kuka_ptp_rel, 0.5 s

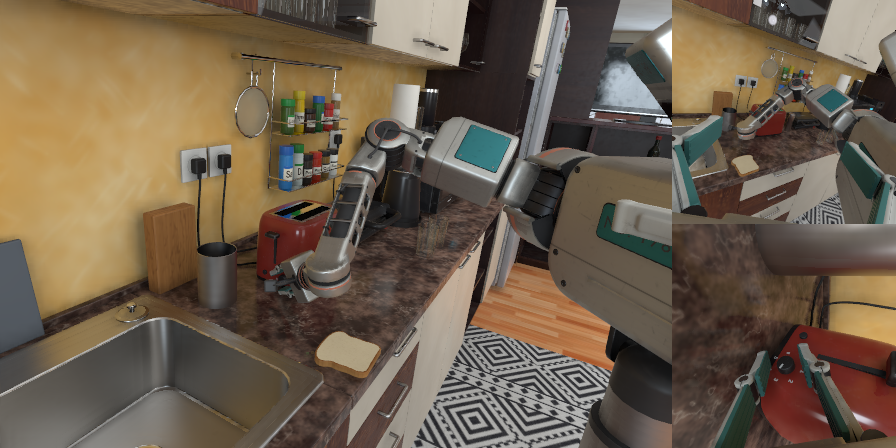R joints 107 38 -140 103 -165 119 -1, 571 -522 40, 22 -84 -49, 38 -39 84, 39. L joints 46 36 8 143 -95 84 -13, 322 125 434, 16 -98 -7, -99 -16 5, 144. Torso joints 316. Camera 711 387 518, -27 -91 -33, -96 26 7

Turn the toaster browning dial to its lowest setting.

R: PTP_REL {A1 -0.01, A2 -0.09, A3 0.01, A4 -0.03, A5 0.10, A6 0.11, A7 -0.03}
R: GRIP(20.6)
